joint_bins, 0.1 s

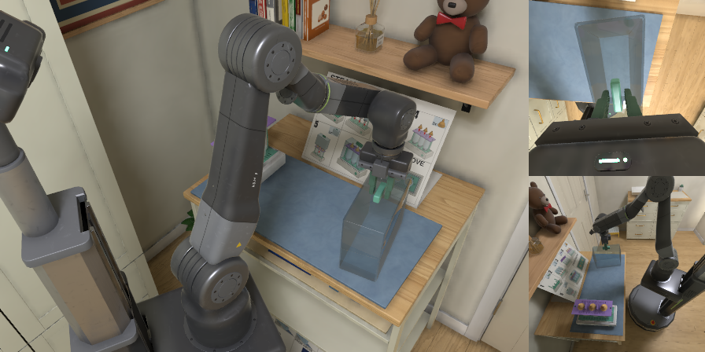R joints -18 29 89 0 62 -20, 515 77 969, 0 0 -100, 61 -79 0, 27. Torso joints 424. Base. Camera -7 -545 1698, 26 71 -65, 92 -38 -6

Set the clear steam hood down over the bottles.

128 128 128 128 128 128 0 128 128 128 128
